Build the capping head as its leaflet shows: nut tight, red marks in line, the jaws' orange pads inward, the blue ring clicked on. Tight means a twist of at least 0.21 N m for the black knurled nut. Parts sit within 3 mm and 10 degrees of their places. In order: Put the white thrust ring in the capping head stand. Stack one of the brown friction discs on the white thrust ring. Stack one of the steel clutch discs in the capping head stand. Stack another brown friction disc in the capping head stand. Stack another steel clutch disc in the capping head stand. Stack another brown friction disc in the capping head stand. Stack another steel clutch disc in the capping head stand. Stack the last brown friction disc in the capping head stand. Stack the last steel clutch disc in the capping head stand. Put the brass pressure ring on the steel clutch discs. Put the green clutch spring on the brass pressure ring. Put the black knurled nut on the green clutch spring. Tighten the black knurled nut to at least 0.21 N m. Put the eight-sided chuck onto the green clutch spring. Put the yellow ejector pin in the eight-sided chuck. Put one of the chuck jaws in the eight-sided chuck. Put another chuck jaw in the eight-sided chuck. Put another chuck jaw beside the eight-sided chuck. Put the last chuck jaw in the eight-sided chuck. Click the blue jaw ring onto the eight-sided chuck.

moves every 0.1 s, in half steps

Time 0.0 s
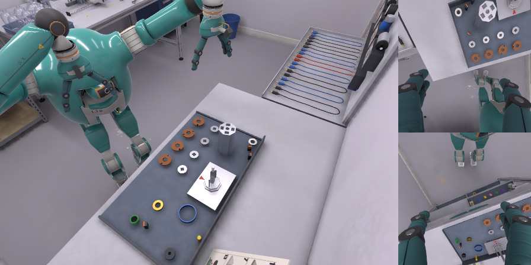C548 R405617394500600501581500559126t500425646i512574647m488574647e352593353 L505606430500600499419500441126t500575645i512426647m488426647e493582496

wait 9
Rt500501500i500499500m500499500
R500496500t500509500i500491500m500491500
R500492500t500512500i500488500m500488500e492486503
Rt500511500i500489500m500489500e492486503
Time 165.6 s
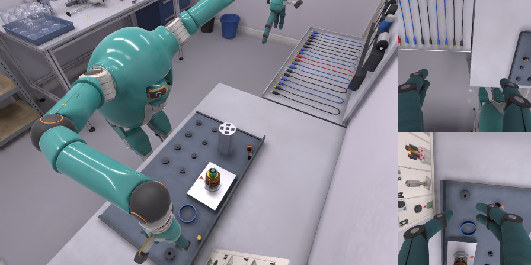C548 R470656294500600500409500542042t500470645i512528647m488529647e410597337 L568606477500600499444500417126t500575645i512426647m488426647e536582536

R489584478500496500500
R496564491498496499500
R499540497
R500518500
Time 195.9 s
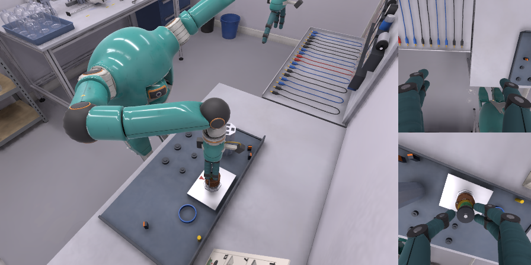C548 R502649346500600500494500400033t500474646i512524647m488525647e427593342 L569606477500600499444500417126t500575645i512426647m488426647e536582536

R498500499498384499500
R498502499499386502500e499508497
R498500499499384502500
R498500499499384502500
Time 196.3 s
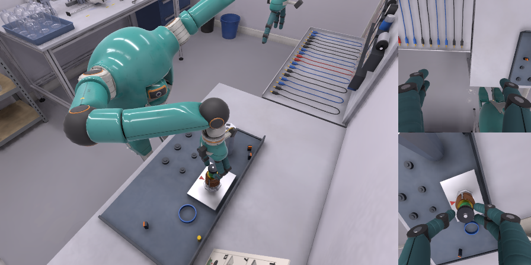C548 R502649345500600500572500431033t500474646i512524647m488525647e427595342 L569606477500600499444500417126t500575645i512426647m488426647e536582536

R499500497498392499500
R501500498500434500500e496500500
R500500500500476500500
hold
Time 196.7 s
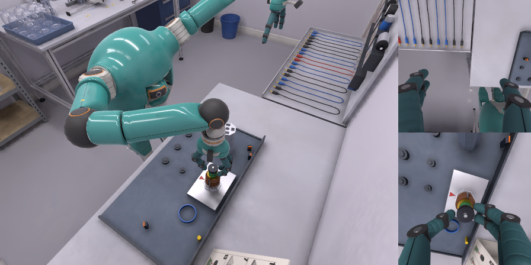C548 R502649345500600500597500476033t500474646i512524647m488525647e427596341 L569606477500600499444500417126t500575645i512426647m488426647e536582536

hold
Rt500504500i500496500m500496500
Rt500505500i500495500m500495500
Rt500505500m500495500
Rt500505500i500495500m500495500
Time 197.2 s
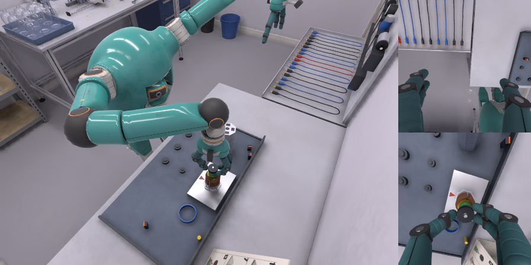C548 R502649345500600500597500476025t500478646i512521647m488521647e427596341 L569606477500600499444500417126t500575645i512426647m488426647e536582536

Rt500505498i500496499m500496499
Rt500511496i500492497m500492497
Rt500515494i500489496m500489496
Rt500514494
R499500502500508500500t500515494i500488496m500488496
R501500503500548500500t500516494
R501500503502590501500
